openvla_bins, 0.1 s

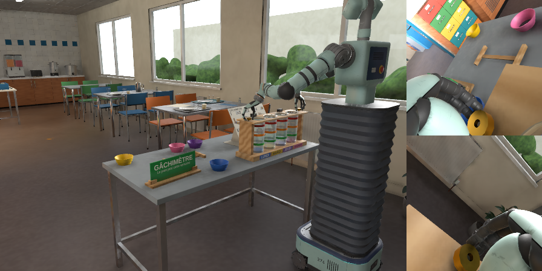R 692 -191 2161, 1 97 25, 86 -14 49, 35, tips 13 15 105, 18 63 106, 3 63 105. L 282 -106 1838, 0 97 25, 96 -7 26, 36, tips 13 -15 105, 18 -64 106, 3 -64 105. Base. Camera 621, -1 -97 -25

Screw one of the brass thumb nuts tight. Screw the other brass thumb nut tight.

128 128 128 128 128 128 89 128 133 128 128 123 128 129 124 128 128 128 128 128 128 128 89 128 122 128 128 133 128 128 132 128 128 128 128
